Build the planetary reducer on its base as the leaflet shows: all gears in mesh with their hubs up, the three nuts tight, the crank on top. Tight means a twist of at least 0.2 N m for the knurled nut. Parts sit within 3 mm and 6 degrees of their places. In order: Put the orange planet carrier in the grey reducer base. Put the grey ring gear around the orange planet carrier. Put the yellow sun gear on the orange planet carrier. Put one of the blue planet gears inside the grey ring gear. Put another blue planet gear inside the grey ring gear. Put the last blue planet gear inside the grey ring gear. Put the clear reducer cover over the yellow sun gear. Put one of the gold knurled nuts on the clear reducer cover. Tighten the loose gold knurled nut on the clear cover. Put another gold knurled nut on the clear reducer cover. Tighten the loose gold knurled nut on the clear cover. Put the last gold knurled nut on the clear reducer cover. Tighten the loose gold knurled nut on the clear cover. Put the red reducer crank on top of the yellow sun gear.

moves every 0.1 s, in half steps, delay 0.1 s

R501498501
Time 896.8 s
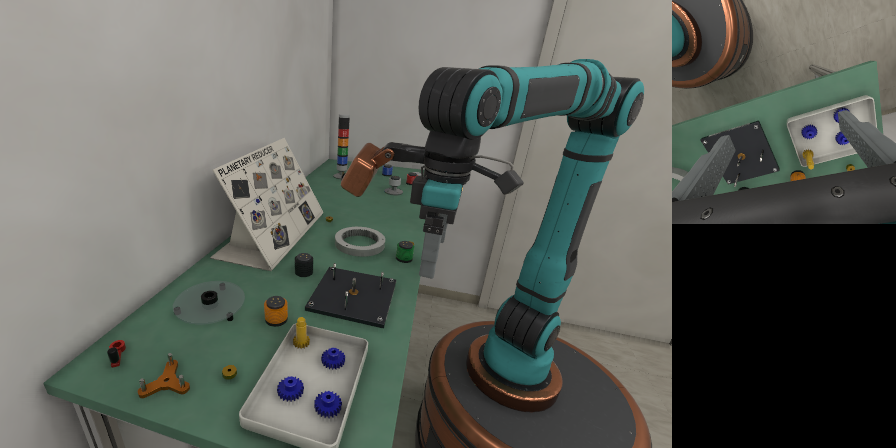C525 R541570376500600500462500407110

R489504501500496503500
R465514501501490508500
R435528501501480514500
R408540501503474518478
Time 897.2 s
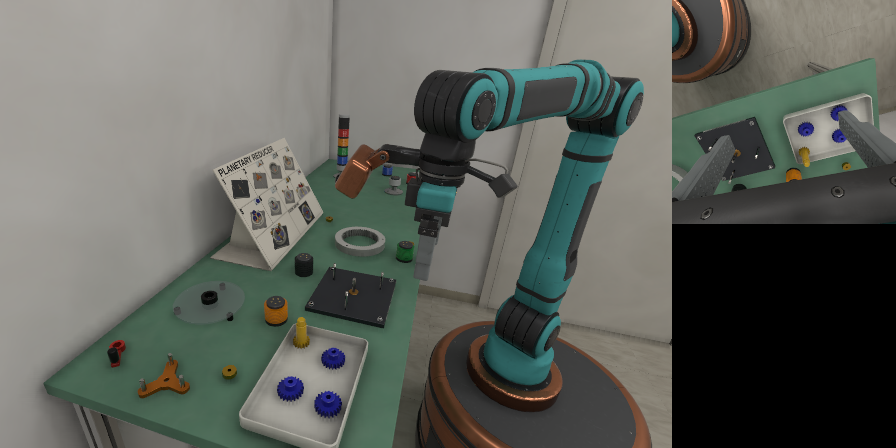C525 R539571376498600500465499406110

R391546500504468522500
R382550500504466525500
R378550499503466527500
R378552499502466528500
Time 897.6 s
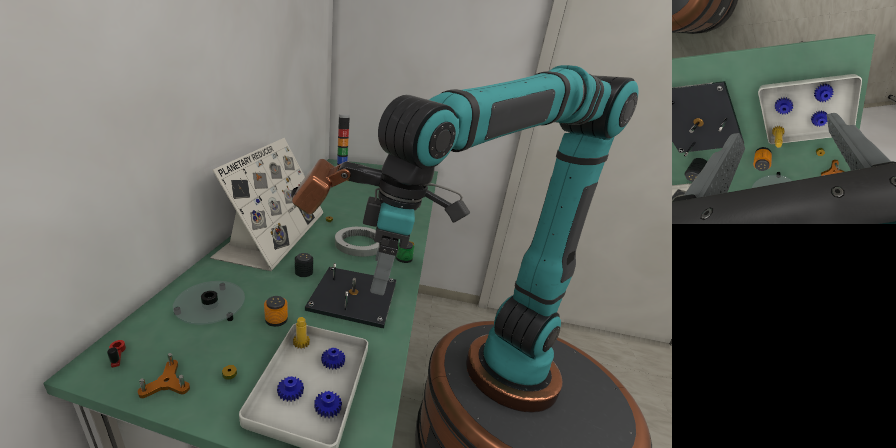C525 R521579376486599501482498402088

R378552499500466527500
R378552499499464528500
R378550499497464527500
R379550498496464529500
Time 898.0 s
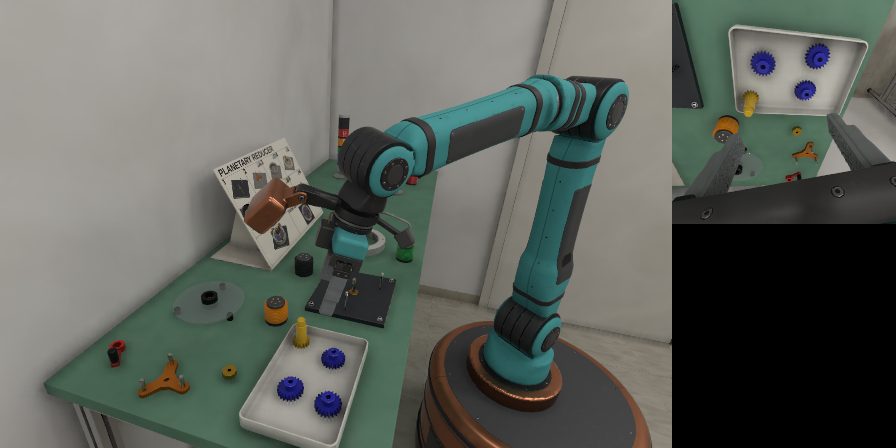C525 R496590375470595496507498400088

R381552496495464527500
R382552495493464529500
R384552496492464527500
R386550496489464528500
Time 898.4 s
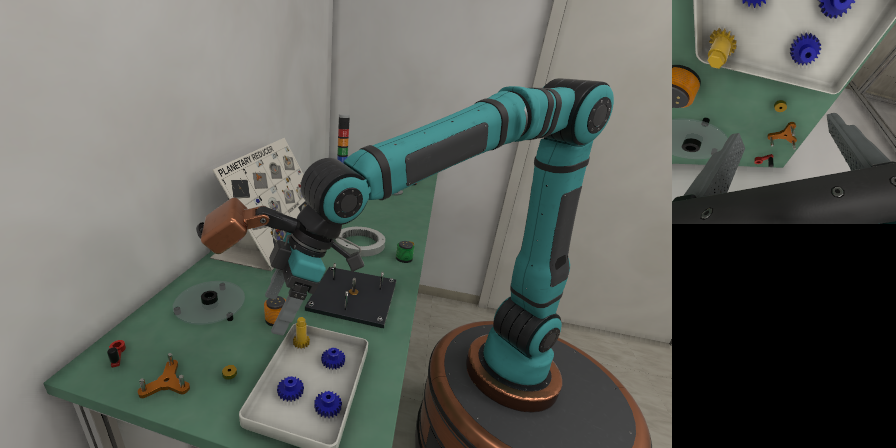C525 R477599374459590487526498404088

R388550494489464528500
R389550495489466528500
R395546495490468526500
R402544496490470523500
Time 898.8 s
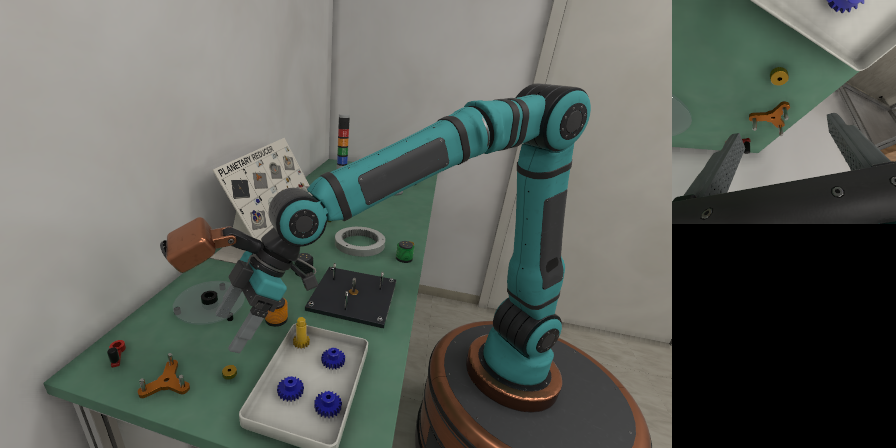C525 R455609372450581469549498413088

R415538497493476517500
R430534497494482513500
R449526497
R466518499
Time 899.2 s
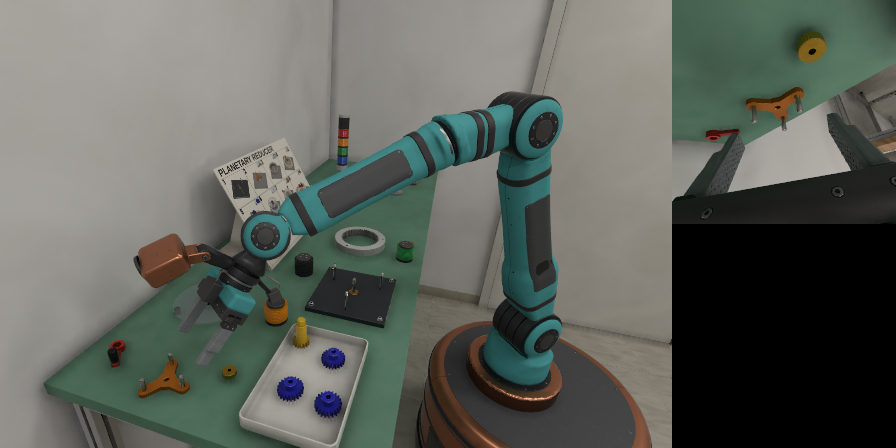C525 R441616372447575460561500421088

R482510500
hold
hold
hold
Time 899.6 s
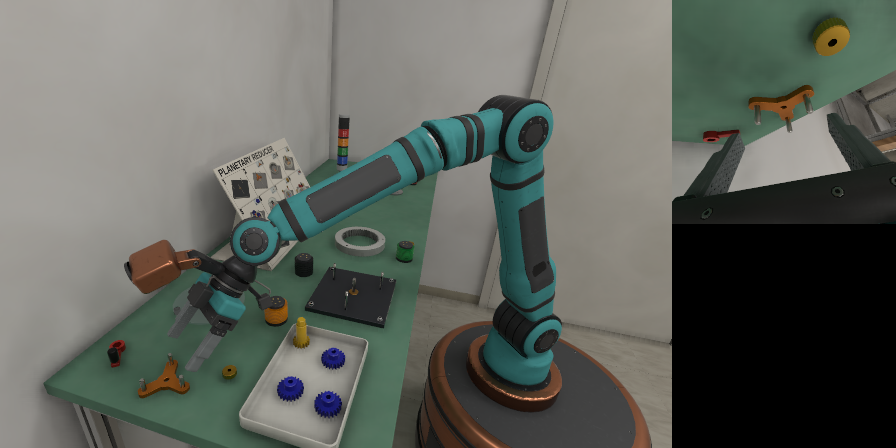C525 R436619371447574458562500422088

hold
hold
R501494501
R503494503
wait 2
R503496500
hold
